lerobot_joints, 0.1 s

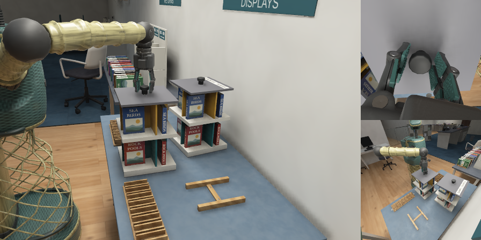R joints 151 66 38 114 -68 -87 156, 610 -426 377, 0 1 -100, -88 48 0, 49. Torso joints 603. Base. Camera 275 -1562 725, 38 84 -39, 92 -40 4
{"j1.pos": 150.8, "j2.pos": 66.5, "j3.pos": 38.1, "j4.pos": 114.4, "j5.pos": -68.4, "j6.pos": -87.1, "j7.pos": 155.5, "grip.pos": 43, "t1.pos": 603.5, "forward.pos": 0.0, "left.pos": 0.0, "turn_left.pos": 0.0}

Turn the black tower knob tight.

{"j1.pos": 149.0, "j2.pos": 67.3, "j3.pos": 40.6, "j4.pos": 114.5, "j5.pos": -69.4, "j6.pos": -88.1, "j7.pos": 136.5, "grip.pos": 43, "t1.pos": 603.6, "forward.pos": 0.0, "left.pos": 0.0, "turn_left.pos": 0.0}
